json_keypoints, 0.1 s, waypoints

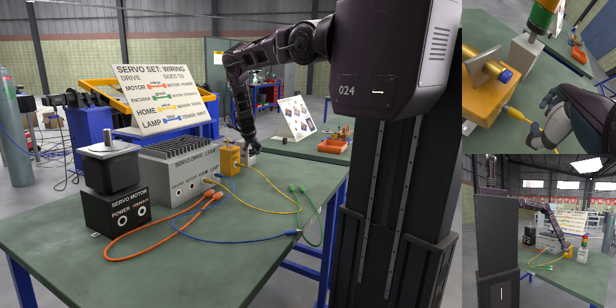R -109 -626 91, 20 -8 -98, -95 -25 -18, 16, tips 14 19 91, 14 60 91, 6 36 62, -8 33 55, -18 33 50. Base. Camera 641 298 471, -56 -78 -29, -81 58 -1
{"arm": {"points": [-133.6, -615.8, 208.4, -92.0, -621.3, 94.6, -126.5, -630.3, 88.1], "thumb": [13.8, 19.2, 90.6], "index": [14.1, 59.8, 91.5], "middle": [5.6, 36.4, 62.1], "ring": [-8.3, 33.4, 55.2], "little": [-17.6, 33.2, 49.9]}, "base": [0.0, 0.0, 0.000]}

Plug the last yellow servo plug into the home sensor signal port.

{"arm": {"points": [-125.8, -608.9, 195.1, -85.3, -632.9, 83.2, -120.9, -644.0, 78.9], "thumb": [14.0, 18.6, 90.7], "index": [14.1, 59.7, 91.5], "middle": [5.6, 36.8, 61.7], "ring": [-8.4, 33.6, 54.3], "little": [-17.3, 33.2, 50.0]}, "base": [0.2, 0.1, 0.000]}
